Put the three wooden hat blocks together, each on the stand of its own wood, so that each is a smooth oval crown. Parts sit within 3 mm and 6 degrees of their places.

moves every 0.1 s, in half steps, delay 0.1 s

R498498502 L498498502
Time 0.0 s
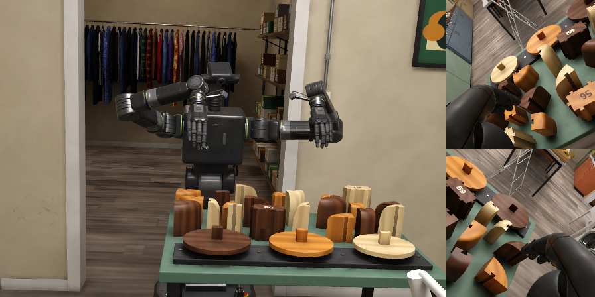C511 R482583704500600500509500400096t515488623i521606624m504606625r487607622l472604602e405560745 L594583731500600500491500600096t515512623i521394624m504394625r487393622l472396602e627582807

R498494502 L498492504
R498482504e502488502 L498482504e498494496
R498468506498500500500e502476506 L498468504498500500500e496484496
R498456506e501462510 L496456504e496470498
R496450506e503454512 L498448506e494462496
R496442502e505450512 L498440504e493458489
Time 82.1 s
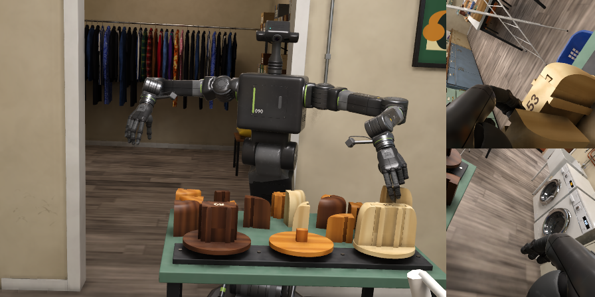C511 R424588728500600500471500404096t515488623i521606624m504606625r487607622l472604602e422546830 L636599624532595495516500599059t515490624i524416625m506416625r490461565l478461558e663546719

L506468525r500499501
L508490533
L506500530
L505502518
hold
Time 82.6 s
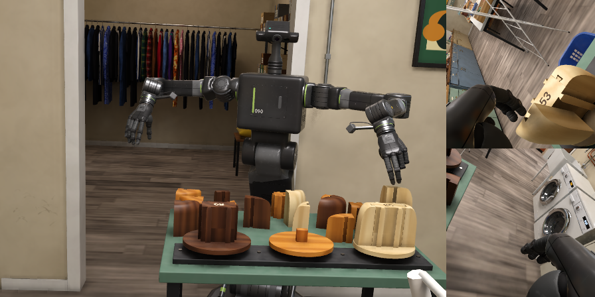C511 R424588728500600500471500404096t515488623i521606624m504606625r487607622l472604602e422546830 L637590629532595495516500599059t515490624i524416625m506416625r490460566l478461560e668542723

hold
hold
hold
hold
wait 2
L500502500
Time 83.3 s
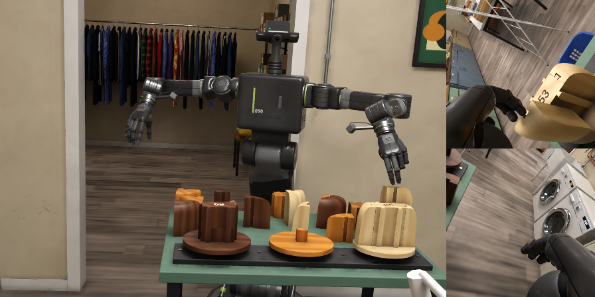C511 R424588728500600500471500404096t515488623i521606624m504606625r487607622l472604602e422546830 L637591630532595495516500599059t515490624i524416625m506416625r490460566l478461560e668543723

L500506500
L500510500
L502510502
L502510502
L502510502
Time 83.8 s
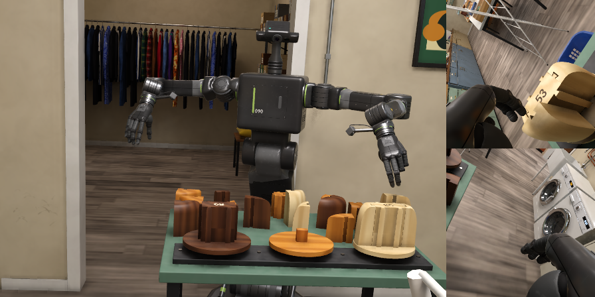C511 R424588728500600500471500404096t515488623i521606624m504606625r487607622l472604602e422546830 L637593630532595495516499599059t515490624i524416625m506416625r490460566l478461560e668543723

L500510500
L500512500
L500512502
L500512502
L500510502
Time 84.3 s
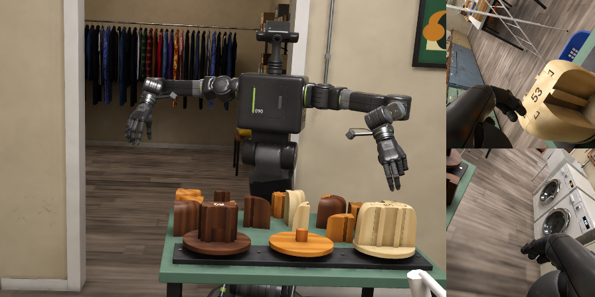C511 R424588728500600500471500404096t515488623i521606624m504606625r487607622l472604602e422546830 L638596630532595495516500599059t515490624i524416625m506416625r490460566l478461560e668544723

L500510500
L500510500
L500510500
L502510502
L502512502
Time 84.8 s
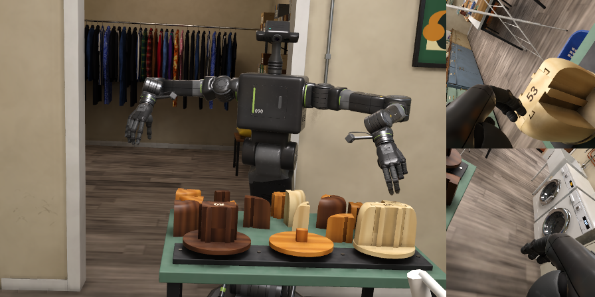C511 R424588728500600500471500404096t515488623i521606624m504606625r487607622l472604602e422546830 L637599630532595495516500599059t515490624i524416625m506416625r490460566l478461560e668545723

L502512502
L500510502
L500510500
L500510500
L500512502
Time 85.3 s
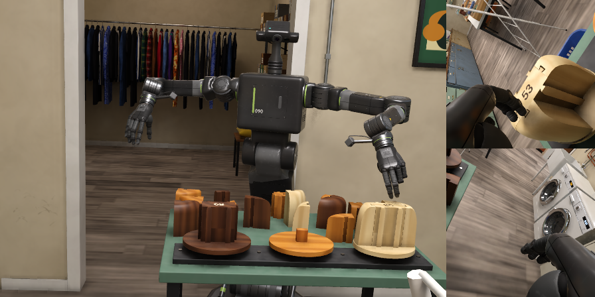C511 R424588728500600500471500404096t515488623i521606624m504606625r487607622l472604602e422546830 L638602630532595495516500599059t515490624i524416625m506416625r490460566l478461560e668546723

L500512502
L500512502
L500510500
L500508502
L502508502
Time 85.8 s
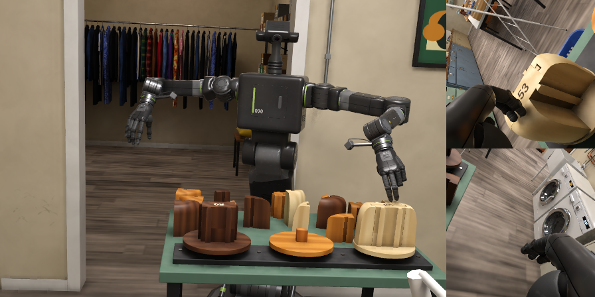C511 R424588728500600500471500404096t515488623i521606624m504606625r487607622l472604602e422546830 L637604630532595495516500599058t515490624i523417625m506416625r490460566l478461560e667547722

hold
hold
L493490508
L481476519500496500500
L453470537498490502500
L430478557498486504500t500503500i500497500m500498500
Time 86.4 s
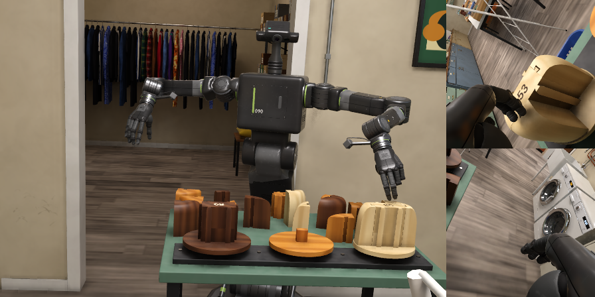C511 R424588728500600500471500404096t515488623i521606624m504606625r487607622l472604602e422546830 L636603631532595495515501599059t515490624i524417625m506416625r490460566l478461560e668546723

L415488568498484504500t500504500i500496500m500496500e493492491
L411494570498482504500
L413498568498482504500
L413504568498482504500
L415508568498482504500
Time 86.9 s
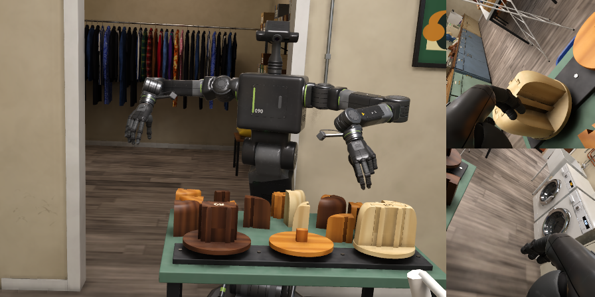C511 R424588728500600500471500404096t515488623i521606624m504606625r487607622l472604602e422545830 L616600647529596496501504600066t515493624i524413625m506413625r490460566l478461560e666546721

L415512568498482504500
L415518570498482504500e449516460
L415520568498484504500e439516458
L417524568498484504500e429520457
L417526568498482504500e423528458
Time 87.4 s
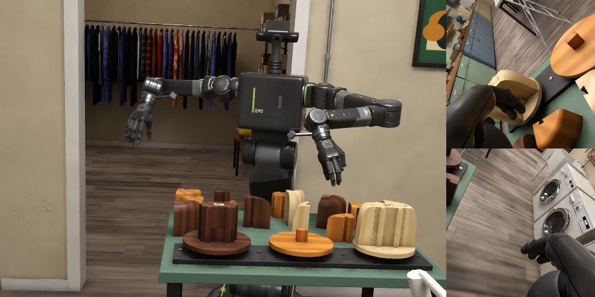C511 R424588728500600500471500404096t515488623i521606624m504606625r487607622l472604602e422545830 L594604664526596497486507599066t515494624i524413625m506413625r490460566l478461560e654550712

L419526566498482504500e416532462
L419528566498484504500e408524463
L426528561498484502500e408506465
L434526553498486502500e410496472
L457524535e439490482
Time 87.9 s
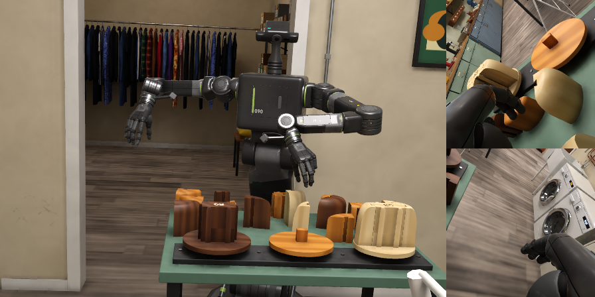C511 R424589728500600500471500404096t515488623i521606624m504606625r487607622l472604602e422546830 L575610679524597498473509596066t515494624i524413625m506413625r490460566l478461560e633555702

L483526517500496502500e470496492
L500516504
hold
hold
hold
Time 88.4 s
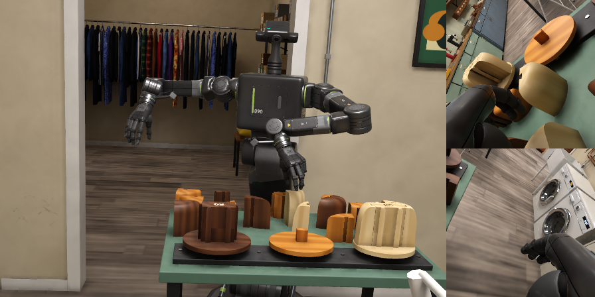C511 R424588728500600500471500404096t515488623i521606624m504606625r487607622l472604602e421546830 L568616685523597498467509594066t515494624i524413625m506413625r490460566l478461560e625554700

hold
L502522498e492500499
L502546498t500496500i500503500m500503500e488498497
L502564498t500493500i500505500m500505500e484510499
L502564498i500505500m500505500
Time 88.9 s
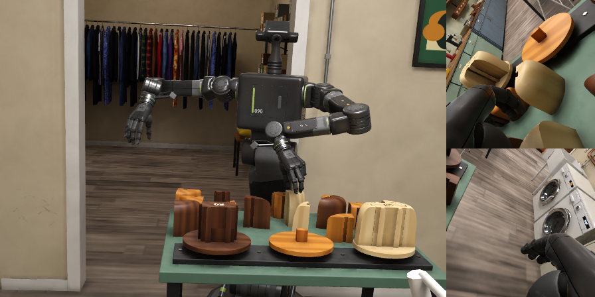C511 R424588728500600500471500404096t515488623i521606624m504606625r487607622l472604602e422546830 L567620684523597499467509594065t515493624i524413625m506413625r490460566l478461560e624554699

L504552500t500495500i500505500m500505500
L504534500t500496500i500505500m500505500
Lt500496500i500505500m500505500
L502504502t500496500i500505500m500505500
Lt500501500i500505500m500505500
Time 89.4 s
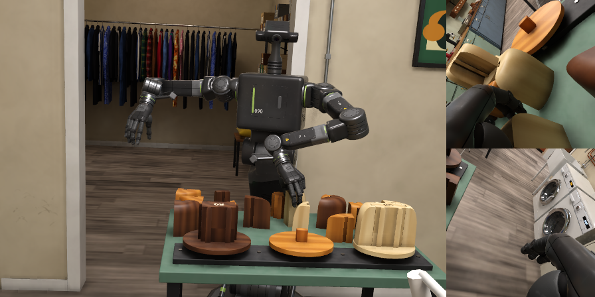C511 R424588728500600500471500404096t515488623i521606624m504606625r487607622l472604602e422546830 L568631684523597498467509594050t515486624i524421625m506421625r490460565l478461560e622559700

Li500505500m500505500
Li500502500m500505500
Li499500500m500505500
Lt501491499i499504499m500503499
Lt502474495i499513497m500511496r500500498l501499498
Lt504460488i498520495m499518493r500500497
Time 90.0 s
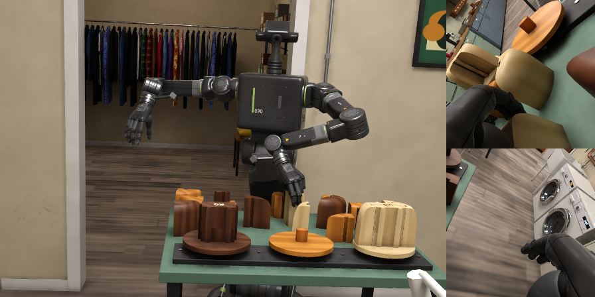C511 R424588728500600500471500404096t515488623i521606624m504606625r487607622l472604602e422546830 L568631684523597498467509594045t515486624i523425625m506427626r490460565l478461560e622559700

Lt504457486i498522494m499520492l501499497
Li497523494m499522492r500500497
L502486500i498524494r500500497l501500498
L504462498t505458485l500500498
L506428494r500500497l500500498e510458495
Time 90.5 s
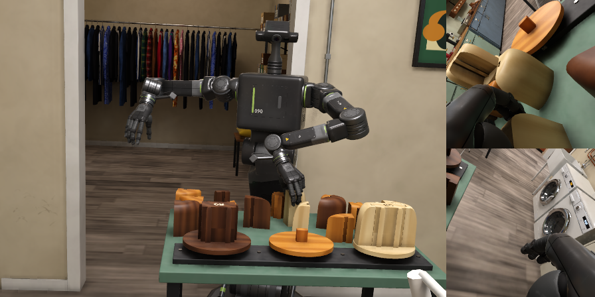C511 R424589728500600500471500404096t515488623i521606624m504606625r487607622l472604602e422546830 L567630684523597499467509594041t514484624i524427625m506429625r490460561l479460556e622559700

L511400489e513416491
L517384481500502500500t505456484i497522493r500499497l500499498e519384493
L526384472e528394504
L533390462500502498500e541418513
L542396451500502498500r500499499l500499498
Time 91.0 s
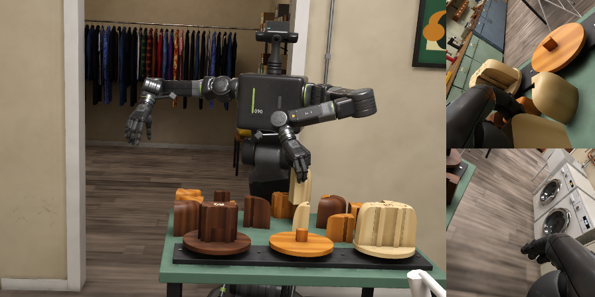C511 R424589728500600500471500404096t515488623i521606624m504606625r487607622l472604602e422546830 L571605679523597498468509594040t514483624i524427625m506429625r490459557l478459553e627539699

L550406441500504500500
L557418432500504500500
L563430426498506500500r500499499
L566440420498506500500e554478528
L570452417498506500500e550484528
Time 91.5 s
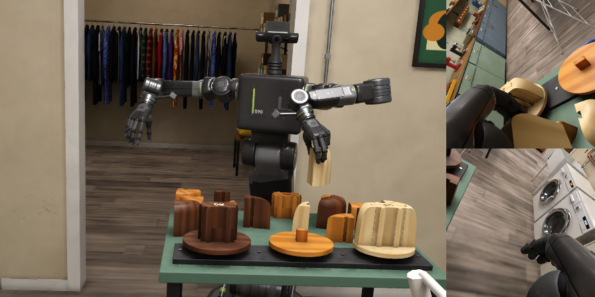C511 R424588728500600500471500404096t515488623i521606624m504606625r487607622l472604602e421546830 L584585663523597497472509596040t514483624i524427625m506429625r490458556l478458551e642529705

L572460413498506500500e542498523
L574470411498506500500
L574474411498506500500
L577482409498506500500
L575488409498506500500
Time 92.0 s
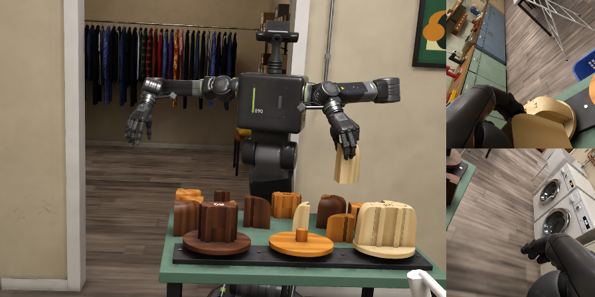C511 R424588728500600500471500404096t515488623i521606624m504606625r487607622l472604602e422545830 L600577643523597496476510597040t514484624i524427625m506429625r490457556l478458551e652528711

L577492407498506500500
L573494409496506500500e494504496
L573500409496506500500e487504491
L575502409496506500500
L572510413498506500500
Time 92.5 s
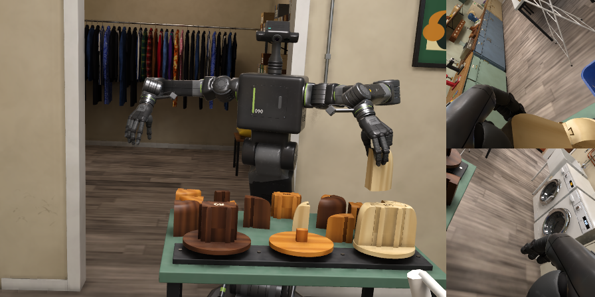C511 R424588728500600500471500404096t515488623i521606624m504606625r487607622l472604602e422546830 L619575620523597494482511598040t514484624i524428625m506429625r490457556l478458551e652530710

L564516418498506500500
L551524433
L533528458498502500500
L515522481498502500500
hold
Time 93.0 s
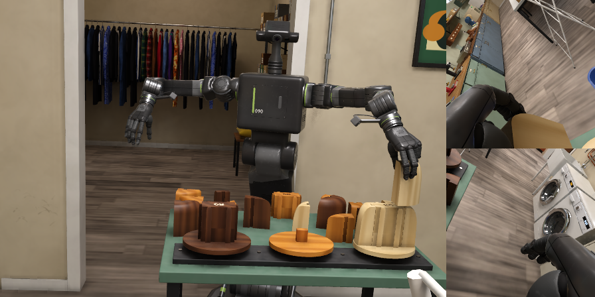C511 R424588728500600500471500404096t515488623i521606624m504606625r487607622l472604602e422545830 L635581601522597493485511598040t514484624i524428625m506429625r490457556l478458551e643535705

L498500502
L498496504498500500500
L498498502
hold
hold
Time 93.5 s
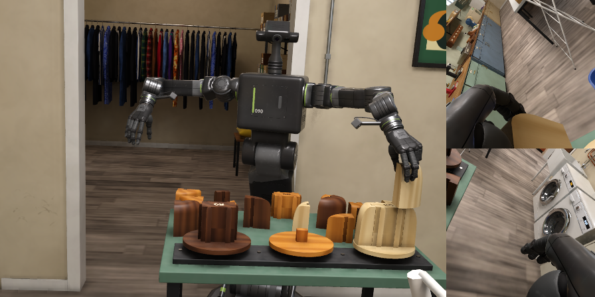C511 R424588728500600500471500404096t515488623i521606624m504606625r487607622l472604602e422545830 L635582600522597492486512598040t514484624i524428625m506429625r490457556l478458551e642536705

L500500502
L500506502500500498500
L498510502502498498500
L498508502502498498500
L498506504
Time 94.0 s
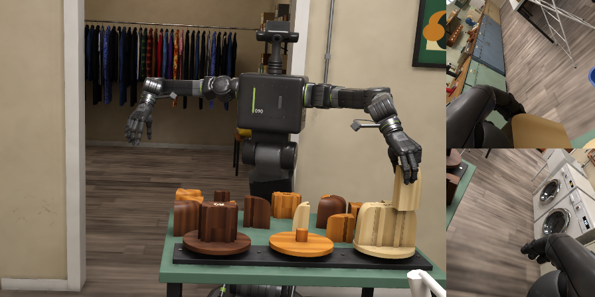C511 R424588728500600500471500404096t515488623i521606624m504606625r487607622l472604602e422545830 L635584600523597493485511598040t514484624i524428625m506429625r490457556l478458551e642537704

L500504504
L502504504
L502502502
L502504502t506456484m500520492
L500504502
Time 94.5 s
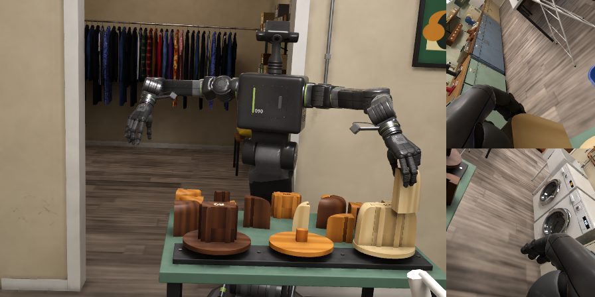C511 R424588728500600500471500404096t515488623i521606624m504606625r487607622l472604602e422545830 L634586600524597493485511598040t514484624i524428625m506429625r490457556l478458551e641537704

L500506502
L500508502
L500506502
hold
hold
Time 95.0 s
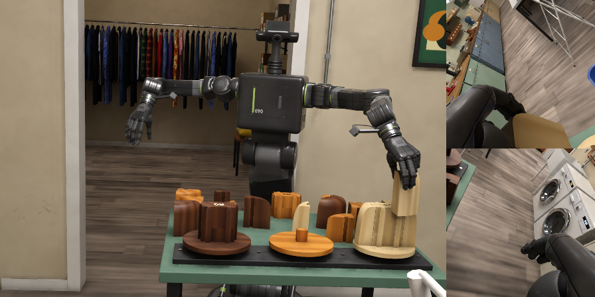C511 R424588728500600500471500404096t515488623i521606624m504606625r487607622l472604602e422545830 L634588600524597493485511598040t515484624i524428625m507429625r490457556l478458551e641538704

hold
hold
L502510502
L502526500500500500500
L502546500502502502500
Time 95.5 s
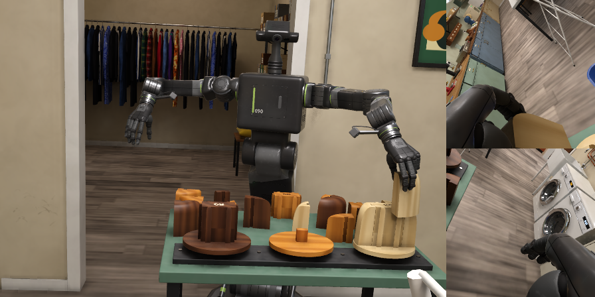C511 R424588728500600500471500404096t515488623i521606624m504606625r487607622l472604602e422545830 L634590600524597493485511598040t515484624i524428625m507429625r490457556l478458551e641539704

L500552498e490522495
L502552500e490518493
L502544500t504466491i498517496m499515495
L500532502500500502500t501488498i499506499m500505498
L500520502t500501500i500499500m500499500
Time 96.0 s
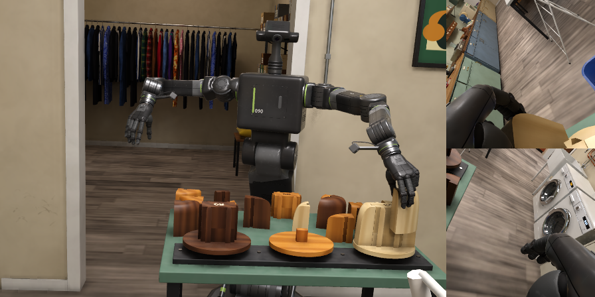C511 R424588728500600500471500404096t515488623i521606624m504606625r487607622l472604602e422545830 L635601600523597494486509599041t515484624i524428625m507429625r490457556l478458551e639544703

L500506502t500501500i500499500m500499500
Lt501501500i500498500m500498500
Lt501502500i500498500m500498500
Lt501505500i500494500m500494500r500501501l500501501
Lt501509500i500490500m500490500r500503503
